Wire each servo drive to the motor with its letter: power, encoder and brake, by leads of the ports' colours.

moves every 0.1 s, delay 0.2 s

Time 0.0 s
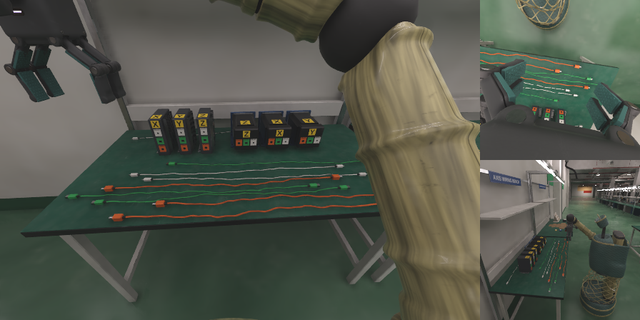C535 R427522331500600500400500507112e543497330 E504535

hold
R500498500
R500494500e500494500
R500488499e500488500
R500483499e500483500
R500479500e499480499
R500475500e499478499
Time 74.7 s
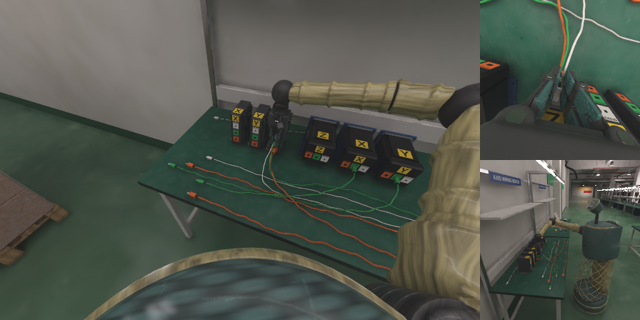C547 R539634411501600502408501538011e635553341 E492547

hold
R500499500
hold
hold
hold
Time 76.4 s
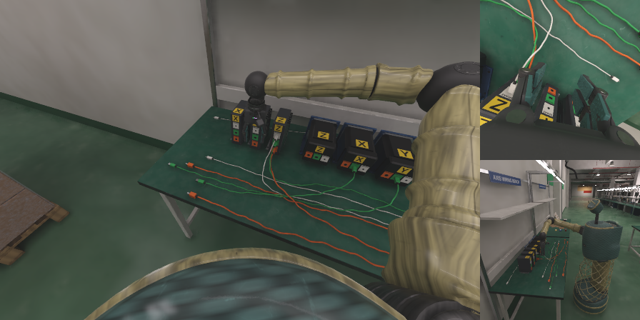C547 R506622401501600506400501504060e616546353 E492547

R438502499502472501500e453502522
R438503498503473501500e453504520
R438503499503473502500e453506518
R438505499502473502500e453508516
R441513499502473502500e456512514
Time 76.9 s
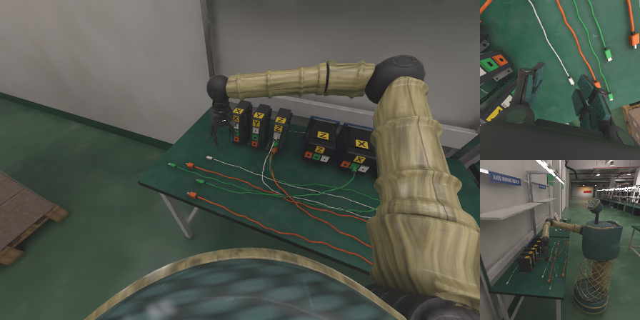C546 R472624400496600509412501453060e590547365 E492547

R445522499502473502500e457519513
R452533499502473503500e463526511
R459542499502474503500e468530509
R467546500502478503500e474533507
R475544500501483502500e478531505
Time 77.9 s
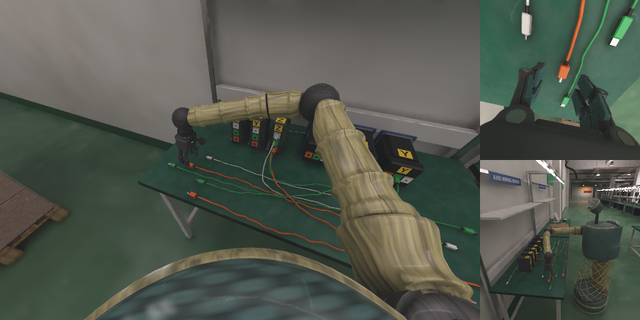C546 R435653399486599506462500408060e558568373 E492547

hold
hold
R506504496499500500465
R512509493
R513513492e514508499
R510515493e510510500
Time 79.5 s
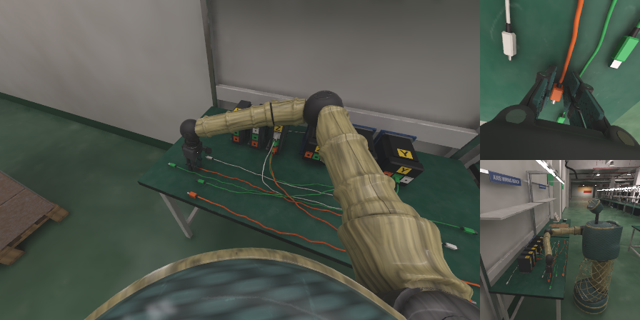C546 R440664395486599506462500408024e563573373 E492547

R500503500500500501482
hold
hold
hold
R505492500
R510480501500501500500e514488498
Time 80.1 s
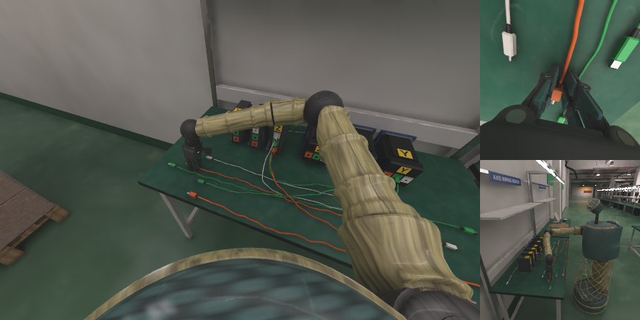C546 R440664395485599506462500408017e563573373 E492547

R517466503500509500500e520481497
R523461504500519500500e522476496
R529466505500526500500e528475494
R534476504499529500500e529481493
R539483506499531500500e531485492
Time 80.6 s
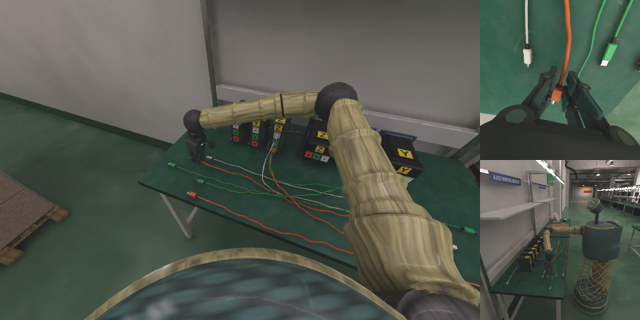C546 R449649397486599509444500417017e574563371 E492547

R541490507500531499500e529489492
R542496506500531499500e530492491
R542499506499531499500e529495491
R543500506499531500500e529495490
R543500506500531500500e527497490
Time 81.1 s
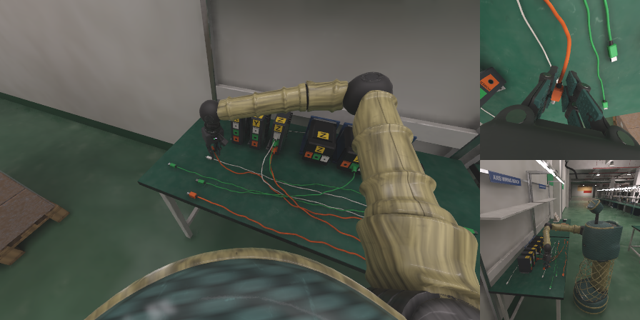C546 R472643400493599515407499463017e592557366 E492547

R542500506500531499500e528497489
R542502507500531499500e526498489
R542506509500529499500e526502489
R541510512500524500500e525505489
R535518516500514500500e519510492
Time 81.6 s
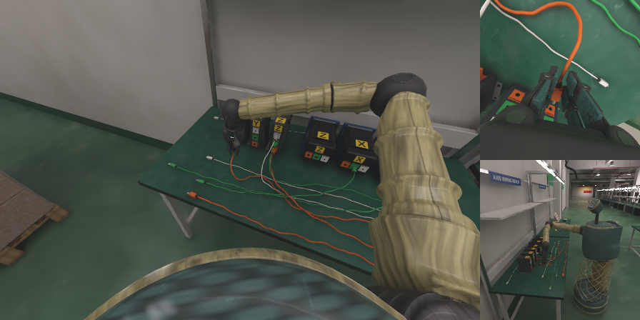C546 R495644404502599516402499521017e607557360 E492547

R526525518500505499500e511512496
R515524516e503512500
R507518512
R503510508
R502502506
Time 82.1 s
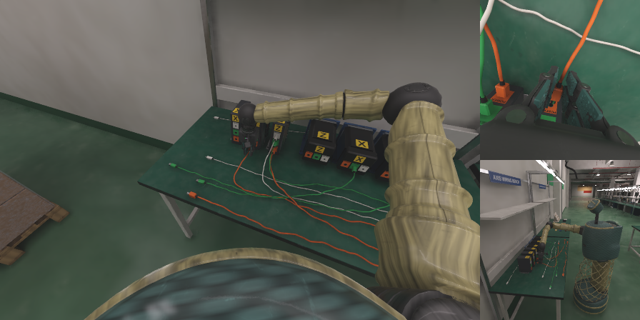C547 R510655412506599515408500538017e612562358 E492547

R501499504
R501499503
hold
hold
hold
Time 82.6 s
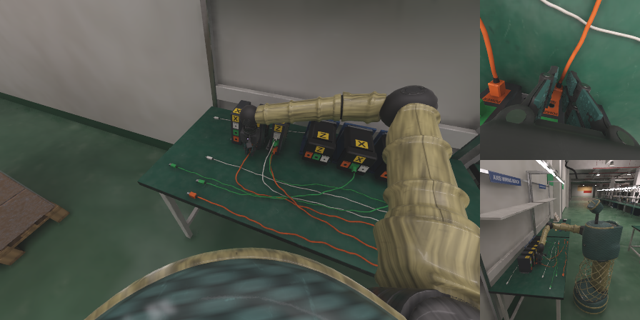C547 R511656415506599515408500538017e612563358 E492547

R500500501
R501500502
R501500503
R502499505
R502499505
R502500505
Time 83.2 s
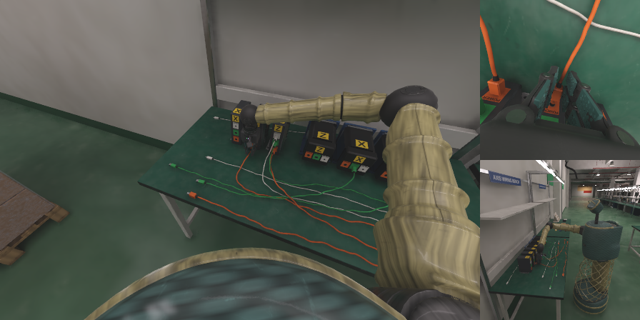C547 R512656416506599515408499538017e612563358 E492547

R502500505
R502499505
R502499506
R502499507
R502499507e501505500
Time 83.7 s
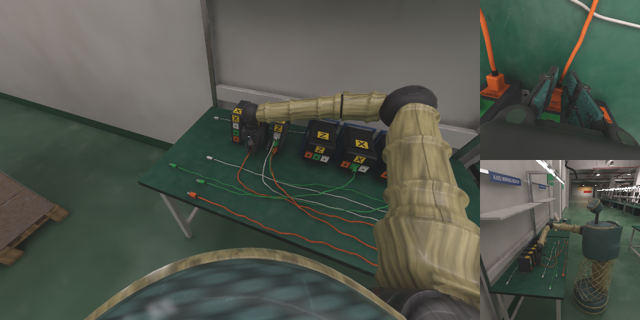C546 R513656419506599514408500538017e612563358 E492547

R503499509e501505500
R504500510e500500500
R504500510
R504500510
R505500513
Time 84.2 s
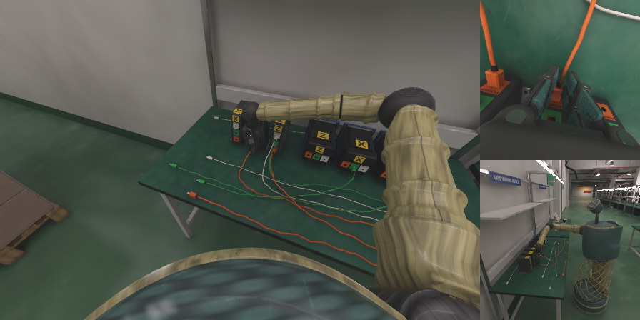C546 R514656421505599514408500538017e612564359 E492547

R506500515
R500501501501500500500
hold
hold
hold
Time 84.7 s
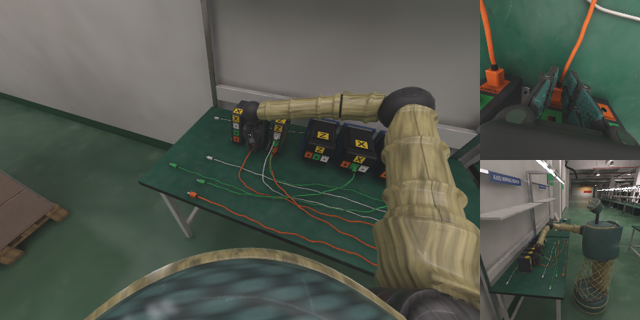C547 R514656421505599513407500538017e612563358 E492547

hold
hold
R500499500502501500500
R499499499
R499499499
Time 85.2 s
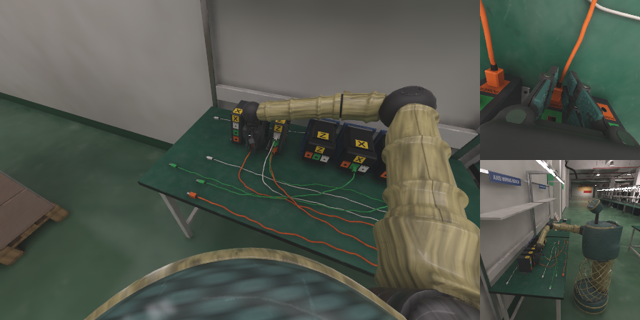C546 R513656421505599514407500538017e612563358 E492547

hold
hold
R499499499500500499510
hold
R499499499501500500500
R500500500
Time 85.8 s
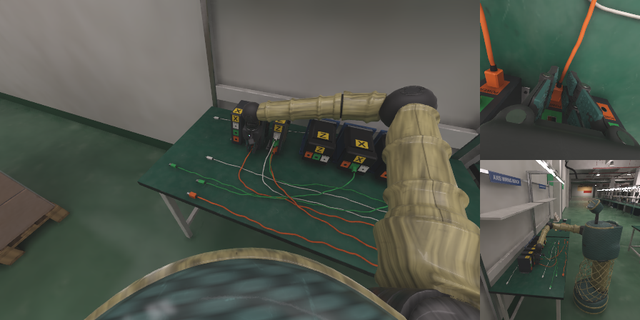C547 R513656420506599514408500538026e611563358 E492547

hold
hold
hold
hold
R498489494
R494478488500500500532e504492497
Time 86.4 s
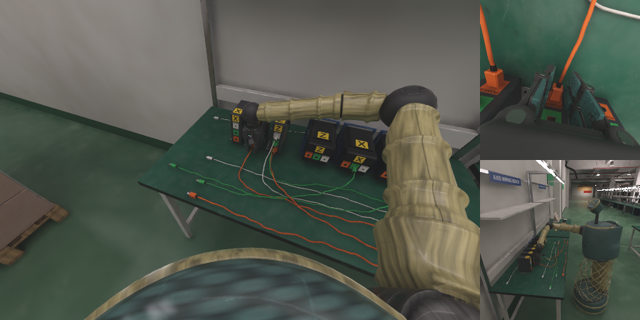C547 R513656420505599515408499538028e612563358 E492547

R488470481500498500500
R483469476499494500500
R475472474500484500500e495484500
R469480473500475499500e492492503
R466487474499471499500e489494505
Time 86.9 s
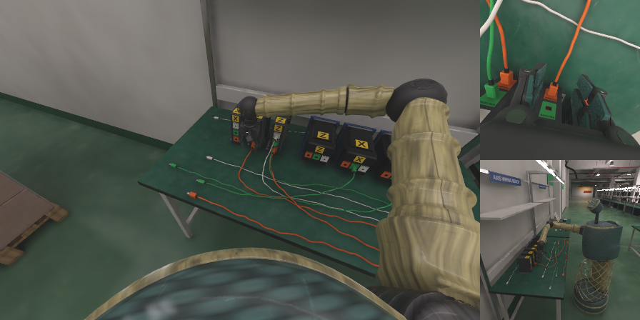C546 R508643412504599516405499531060e612555357 E492547

R465493475499470500500e487496506
R463497475500469500500e483500508
R463500475500469500500e481501509
R463501475499470500500e480501509
R463501476499470500500e479502509
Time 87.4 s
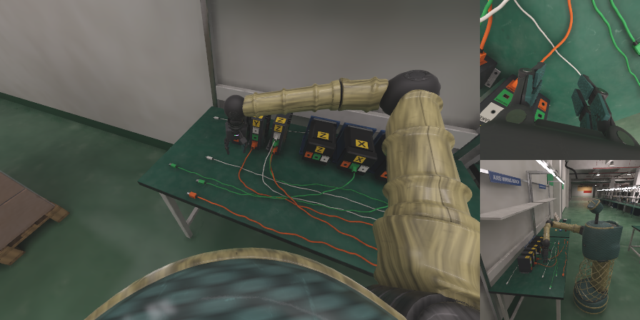C546 R488638397496599516403500475060e603554361 E492547

R463504476500469500500e476505510
R464507477500469500500e475506510
R465512477500470500500e475510510
R467517477500470501500e476513509
R469522479500471501500e474516509
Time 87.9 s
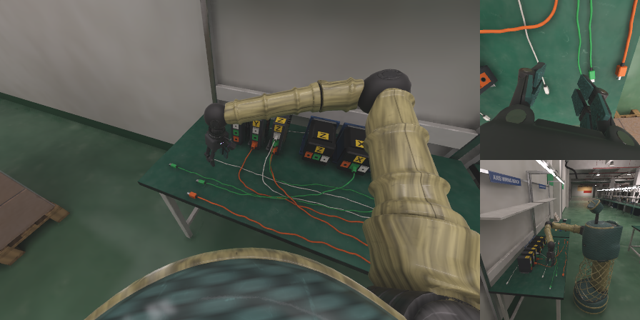C546 R468641384489599511434501425060e590557367 E492547

R472525481500474500500e476516508
R479522486500483500500e480513506
R486517491500493500500e487510504
R493508495
hold
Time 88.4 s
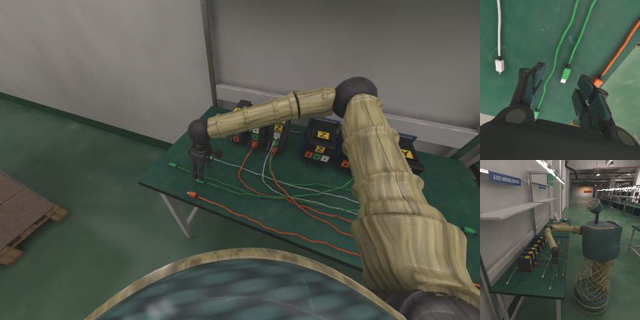C547 R454652374485599505472501404060e578563370 E492547

hold
hold
hold
R505504497499500501468
R510509493499501501500
R512514493500502500500
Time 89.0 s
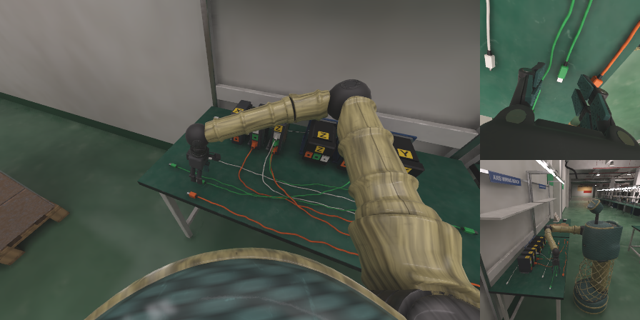C547 R453654373485599505472500404059e578564370 E492547

R509517495500502500500e508510499
R506517497e505512500
R504515498e502509500
R502511499e500506500
R500508499
